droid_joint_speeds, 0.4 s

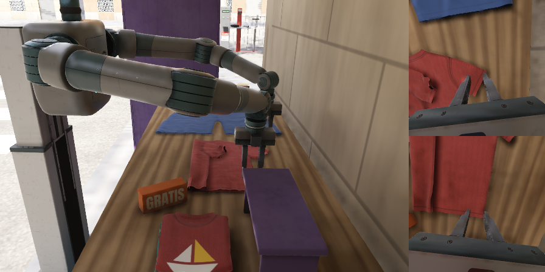R joints 86 25 -104 84 -92 74 -30, 663 -125 59, -1 0 -100, 100 1 -1, 40. L joints 85 23 -103 65 92 -74 -47, 744 184 59, 0 0 -100, 100 1 0, 37. Torso joints 736. Base. Camera 528 -1078 593, -3 92 -38, 100 3 1

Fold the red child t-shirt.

[-0.04, -0.01, -0.01, -0.04, -0.03, -0.03, -0.01, 0.69, -0.05, -0.02, 0.01, -0.05, -0.02, 0.03, -0.02, 0.71, 0.000, 0.000, 0.000, 0.000]
